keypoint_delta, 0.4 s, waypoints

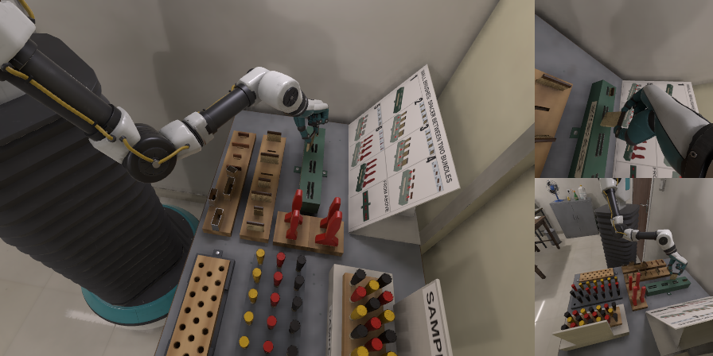R 145 602 590, 32 93 -21, 53 1 85, 17, tips 15 24 124, 15 68 125, 7 45 63, -10 43 56, -22 42 51. Base. Camera 704, 2 81 58, 100 -3 0

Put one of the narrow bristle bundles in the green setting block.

R518503495528500545496500525t502521494i503480493m500500500r500499500l501500500 B500500500
